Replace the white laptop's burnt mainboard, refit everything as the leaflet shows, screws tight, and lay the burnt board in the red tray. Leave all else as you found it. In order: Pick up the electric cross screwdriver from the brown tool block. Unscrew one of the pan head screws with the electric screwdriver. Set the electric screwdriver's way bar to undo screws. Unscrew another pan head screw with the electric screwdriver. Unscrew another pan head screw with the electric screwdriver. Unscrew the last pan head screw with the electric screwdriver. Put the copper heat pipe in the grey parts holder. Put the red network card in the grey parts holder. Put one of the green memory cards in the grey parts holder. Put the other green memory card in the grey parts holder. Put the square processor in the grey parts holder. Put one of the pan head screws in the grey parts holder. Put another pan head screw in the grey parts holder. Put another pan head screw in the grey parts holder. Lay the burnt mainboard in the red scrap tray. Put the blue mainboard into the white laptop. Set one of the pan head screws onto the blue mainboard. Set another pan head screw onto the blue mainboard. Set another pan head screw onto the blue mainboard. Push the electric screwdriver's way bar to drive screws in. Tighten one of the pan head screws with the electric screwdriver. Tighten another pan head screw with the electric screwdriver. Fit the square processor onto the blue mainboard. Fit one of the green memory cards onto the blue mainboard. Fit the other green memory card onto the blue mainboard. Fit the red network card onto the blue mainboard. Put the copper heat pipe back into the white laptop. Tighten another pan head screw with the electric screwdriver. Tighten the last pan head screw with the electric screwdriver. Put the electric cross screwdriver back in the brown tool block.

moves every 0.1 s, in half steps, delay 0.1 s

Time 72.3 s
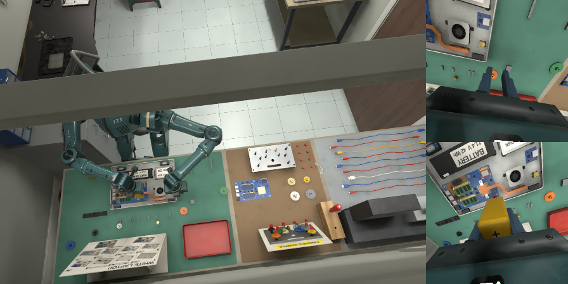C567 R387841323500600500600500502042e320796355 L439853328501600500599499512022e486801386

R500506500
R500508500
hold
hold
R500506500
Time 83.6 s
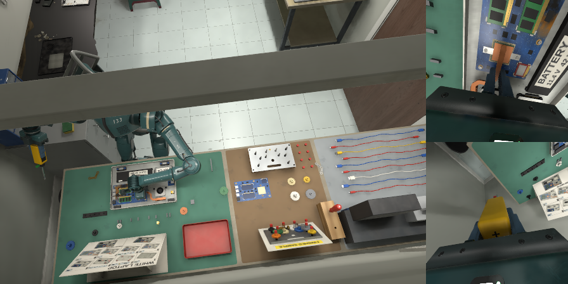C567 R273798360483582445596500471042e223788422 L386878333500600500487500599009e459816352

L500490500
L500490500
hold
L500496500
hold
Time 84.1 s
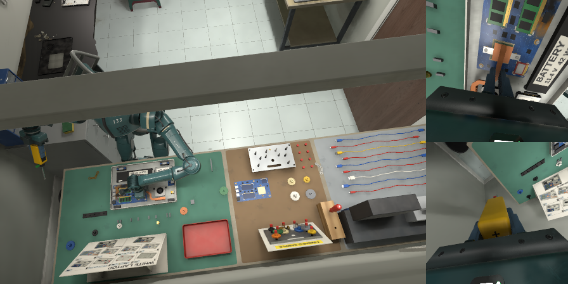C567 R273798360483582445596500471042e223788422 L386876333500600500487500599009e459815352

hold
hold
L503478499
L508458498
L536452493498504499500
L567462488500508500500
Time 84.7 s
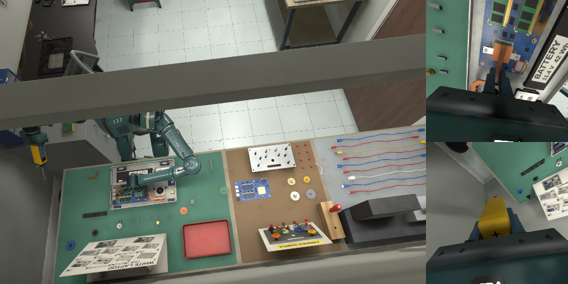C567 R273798360483582445596500471042e223788422 L387872333500600500487500599009e460813352

R502498501 L596478484500512500500
L611492480501514498500
L616500480501516498500
L617500479501516498500
L618500480498514499500
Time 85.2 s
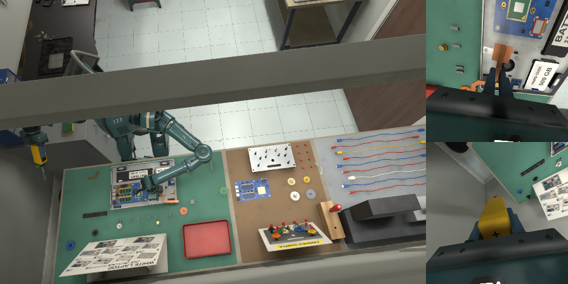C567 R273799360483582445596500471042e223788422 L410867328500600500498500600009e475808367

L617500481498514499500
L617498481501516498500
L617498479501516498500
L617500479498516499500
L616502480498514499500
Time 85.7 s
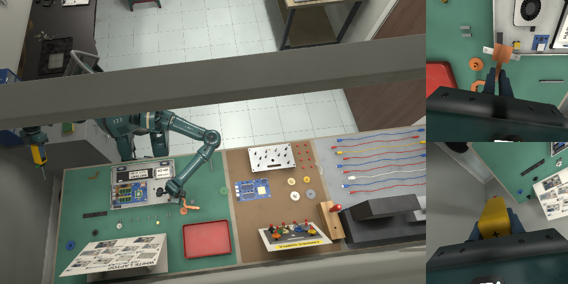C567 R273799360483582445596500471042e223788422 L440867323500600501512500599009e484804383

L602514483499512497500
L583528485501510498500
L550544491501508498500
L520548499
L502534501
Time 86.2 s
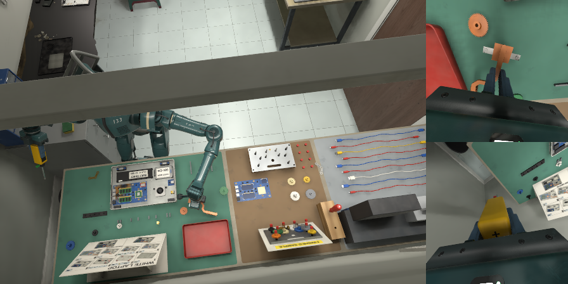C567 R273798360483582445596500471042e223788422 L464872319500600501521499598009e486803389

hold
hold
hold
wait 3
L500502500
L500506500
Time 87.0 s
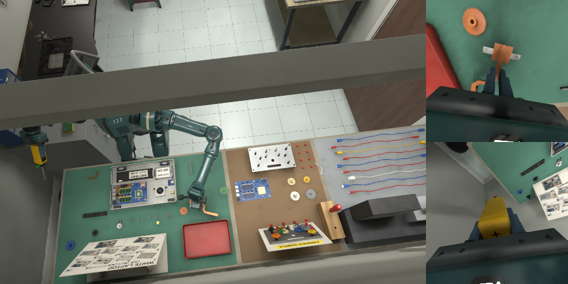C567 R273799360483582445596500471042e223788422 L464876319500600500522500598009e486804388

L500510500
L500510500497500501500
L500510500
L500510500
L501508498
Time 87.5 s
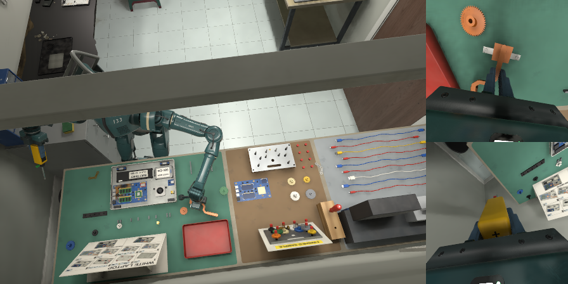C567 R273798360483582445596500471042e223788422 L464879319500600499522501598009e486804388

L500508500
L500508500
L500508500
L500506500
L500500500
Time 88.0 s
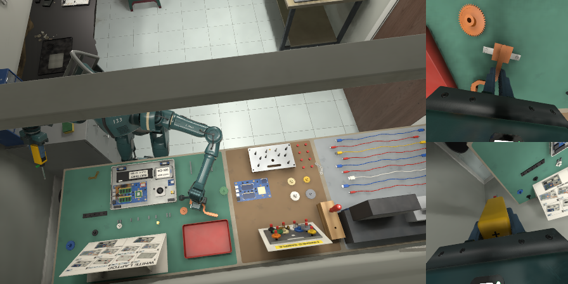C567 R273798360483582445596500471042e223788422 L464881319499600499522501598009e486805388

hold
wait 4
L500500500500500500515
L500500500500500500513
hold
hold
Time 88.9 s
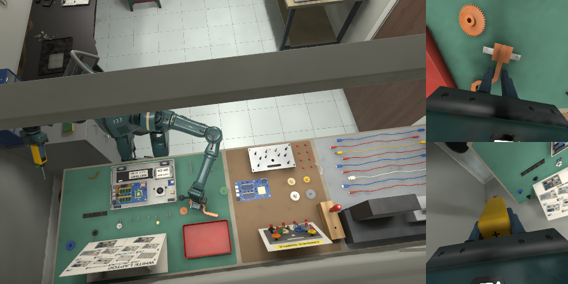C567 R273799360483582445596500471042e223788422 L464881319500600499522501598022e486805388

L500498500
L500492500
L499478502500502500500
L493454503500504500500
L478438507498510499516
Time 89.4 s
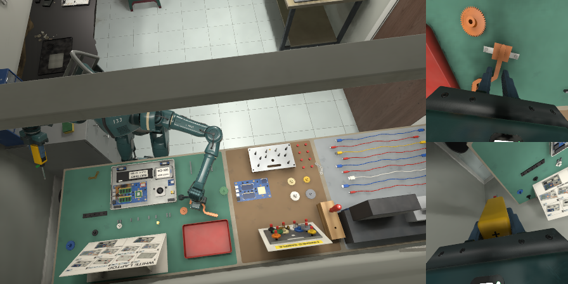C567 R273799360483582445596500471042e223788422 L463878319500600499523501597022e486804388

L445450516495522494500
L414476526491536492500
L395492529491544492500
L388498532491546492500
L388498532490546490500
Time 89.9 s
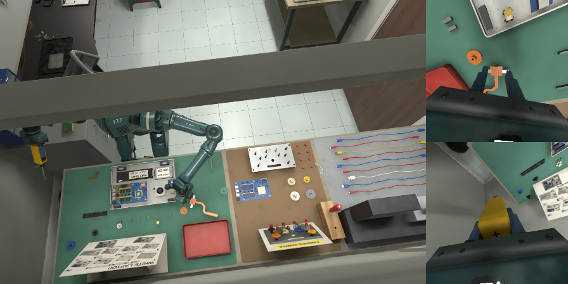C567 R273799360483582445596500471042e223788422 L445869324505600493548504588038e487803389

L387498534490546490500
L390498533491546492500
L387500534491548492500e468518434
L388500532491548492500e455524425
L386496531490546490500e447528418
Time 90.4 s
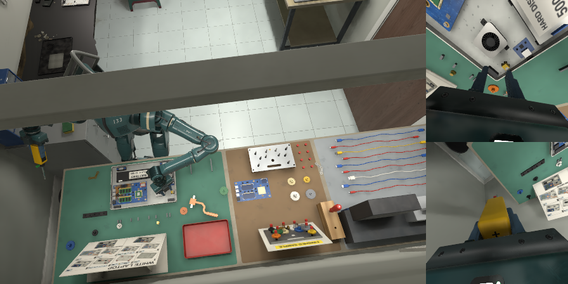C567 R273799360483582445596500471042e223788422 L416869333508598480580505559038e481808377

L385498533488546492500e431532413
L388500532488546492500
L390502533491546492500
L399508530493540493500
L433520519493526495500
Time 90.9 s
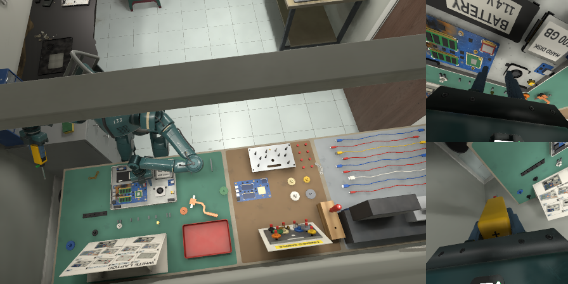C567 R273798360483582445596500471042e223788422 L387869341505595469598502522038e462816355

L466528511497514498500
L491520503
L496508502500502500500
hold
hold
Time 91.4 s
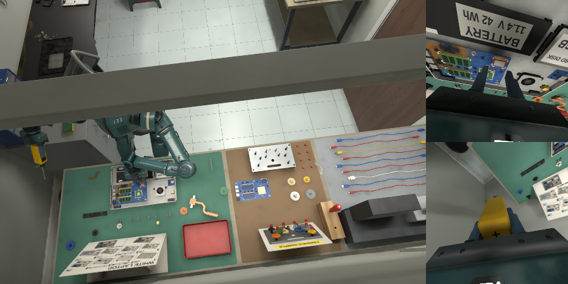C567 R273798360483582445596500471042e223788422 L380873344504594466599500512038e452820349

hold
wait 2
L503508499
L504516501
L506520502
L503518502
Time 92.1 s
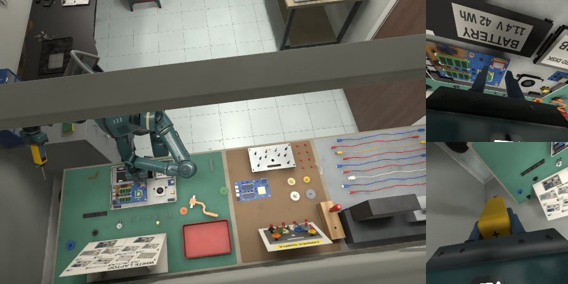C567 R273799360483582445596500471042e223788422 L381875344504594466599500512038e453821350

hold
L502504501
hold
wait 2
L500502500
L500506500
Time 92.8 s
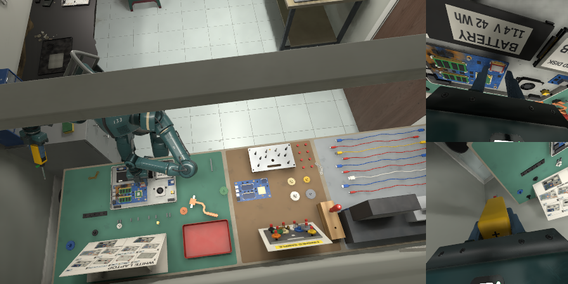C567 R273799360483582445596500471042e223788422 L381877344504594466599500512038e454822350

L500508500
L500508500
L498506499
L498506499
L499506502
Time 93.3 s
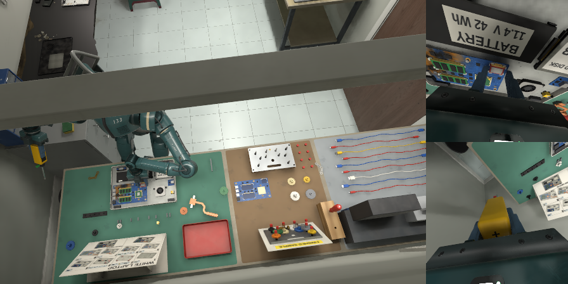C567 R273799360483582445596500471042e223788422 L381878344504594466599500512038e453823351

L500500500
hold
L500500500
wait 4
L502500501500500500495
hold
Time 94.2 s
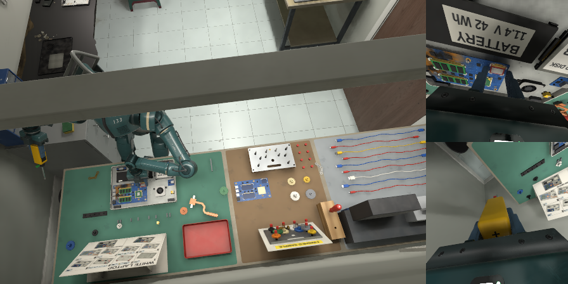C567 R273799360483582445596500471042e223788422 L381879344504594466599500512038e453823351

hold
L500500500500500500495
hold
L500500500500500500495
hold
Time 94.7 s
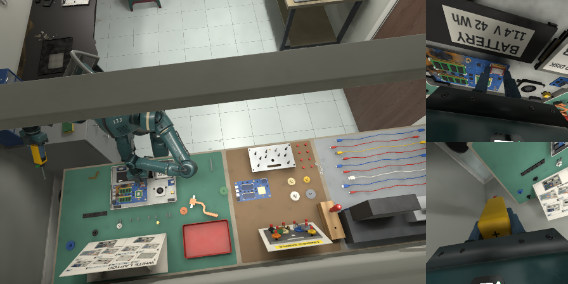C567 R273799360483582445596500471042e223788422 L381879344504594466599500512030e453823351

hold
hold
L500496500
L500490500500500500505
L498472496
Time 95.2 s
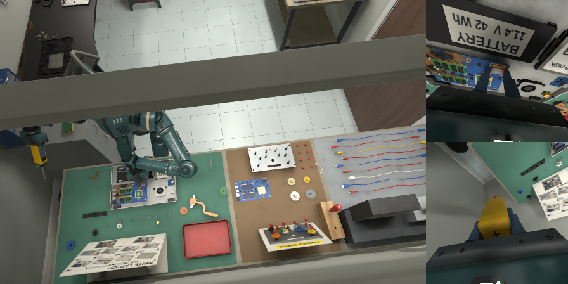C567 R273799360483582445596500471042e223788422 L381878344504594466599500512029e453823350

L493456485
L475460459
L460476431
L451490413
L447496405
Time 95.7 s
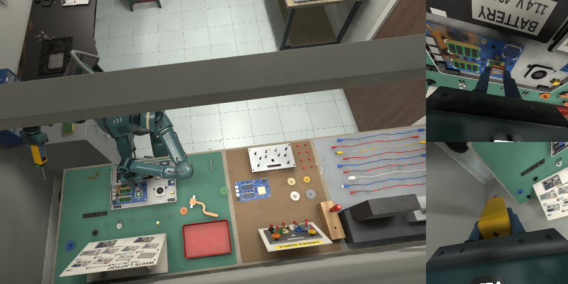C567 R273799360483582445596500471042e223788422 L375870334504594466599500512029e449819347

L444500401500500500500
L443500403
L445500404
L447500405497500501500
L448504406
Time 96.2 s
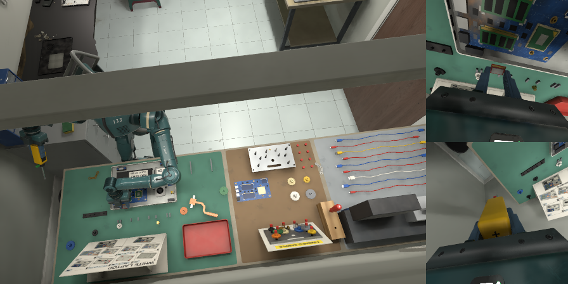C567 R273798360483582445596500471042e223788422 L359870306505594467599500513029e431816339

L453514417
L469534442
L485552473
L496548492
L498532499
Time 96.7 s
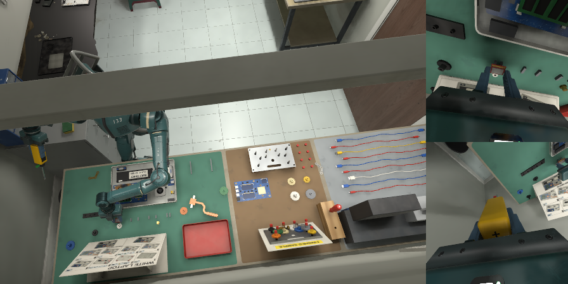C567 R273798360483582445596500471042e223788422 L352878294504594467599500513029e421818338

L500514500
L502508501
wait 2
L500502500
hold
L500502500501500498515
L500502500500500500509
